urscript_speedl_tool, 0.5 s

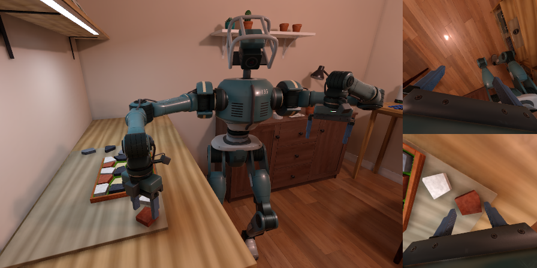R -168 412 460, -1 100 1, 87 1 -49, 65. L 467 277 683, 0 100 1, -90 0 43, 110. Base. Camera 462, 0 36 93, 100 1 0

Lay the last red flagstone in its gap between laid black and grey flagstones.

speedl(in_tool([0.001, -0.003, 0.030, -0.03, -0.02, -0.02]), a=5) # right
rq_move(124) # right
speedl(in_tool([0.000, 0.000, 0.000, 0.00, 0.00, 0.00]), a=5) # left
rq_move(0) # left
set_base([0.000, 0.000, 0.000])
